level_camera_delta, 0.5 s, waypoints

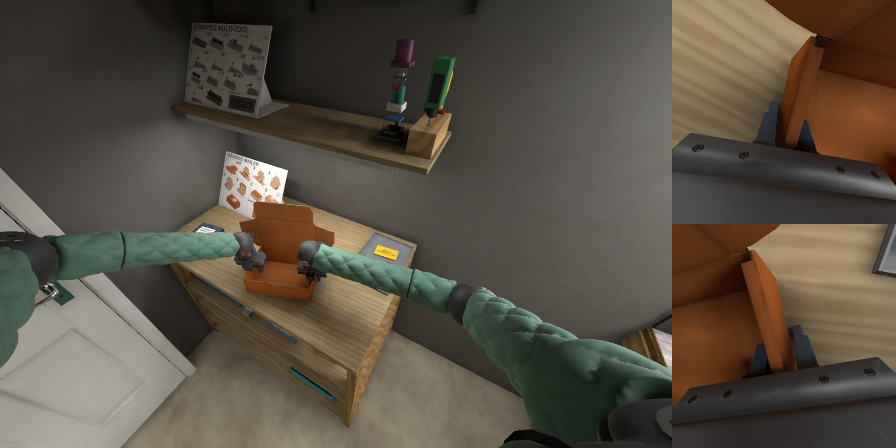R -84 837 626, 3 97 24, 99 1 -16, 24. L -328 836 671, 4 97 24, 99 0 -16, 17. Base. Camera 854, 0 66 75, 100 0 0

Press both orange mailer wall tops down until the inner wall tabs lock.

R502476502504500498500 L497473499503500500507 B500500500
